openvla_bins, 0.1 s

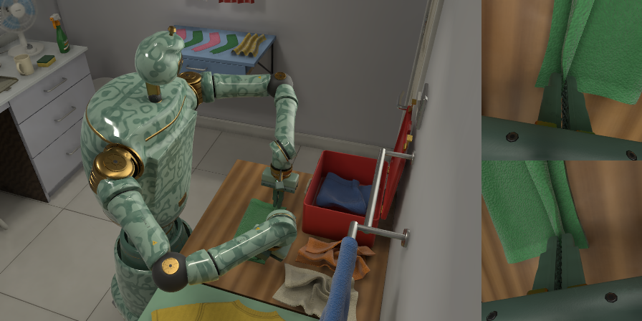R 55 274 1270, -22 50 84, 87 48 -5, 3. L 122 142 1435, -3 84 55, -93 -22 28, 4. Base. Camera 1026, -4 -79 -61

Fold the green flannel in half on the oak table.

130 129 128 127 130 125 31 129 129 128 127 130 124 44 128 128 128
